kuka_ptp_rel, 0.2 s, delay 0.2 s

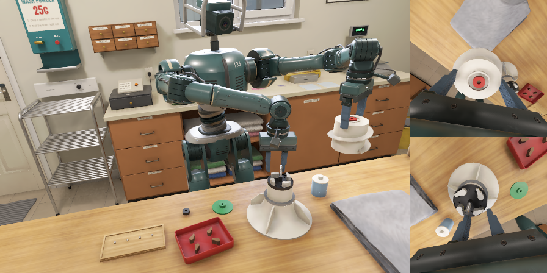R joints 99 5 -107 71 -76 78 88, 503 17 1024, -1 -1 -100, -41 -91 2, 36. L joints 100 35 -83 68 93 -105 -124, 562 246 1170, 0 1 -100, 37 -93 -1, 93. Torso joints 475. Base. Camera 1155 -410 1508, -87 26 -43, 32 95 -7

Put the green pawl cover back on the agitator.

R: PTP_REL {A1 1.41, A2 6.23, A3 1.24, A4 7.87, A5 -0.45, A6 0.83, A7 -9.35}
R: GRIP(38.8)
L: PTP_REL {A1 0.02, A2 -0.08, A3 -0.01, A4 -0.03, A5 -0.01, A6 -0.02, A7 0.04}
L: GRIP(84.7)
